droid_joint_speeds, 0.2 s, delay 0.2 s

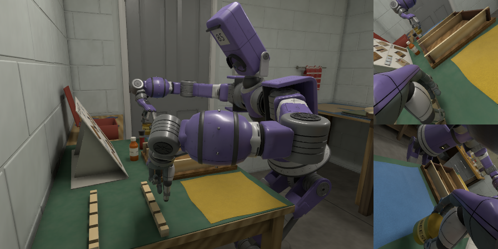R joints 124 55 -88 63 126 -103 -123, 524 -329 103, 17 13 -98, -67 74 -2, 48, tips 15 14 124, 25 77 125, 6 77 125, -10 41 58. L joints 112 68 -79 86 120 -76 -70, 503 302 61, 0 0 -100, -10 99 0, 28, tips 15 -25 124, 23 -68 126, 6 -68 125, -10 -40 66. Torso joints 335. Base. Camera 559 883 395, -19 -95 -23, -98 20 1

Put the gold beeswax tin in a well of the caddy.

[0.03, 0.13, 0.12, 0.87, 0.06, -0.09, 0.09, 0.66, 0.000, 0.000, 0.000, 0.000, 0.000, 0.000, 0.000, 0.000, 0.000, 0.000, 0.000, 0.000, 0.00, 0.00, 0.00, 0.00, 0.00, 0.00, 0.00, 0.70, 0.000, 0.000, 0.000, 0.000, 0.000, 0.000, 0.000, 0.000, 0.000, 0.000, 0.000, 0.000, 0.000, 0.000, 0.000, 0.00]
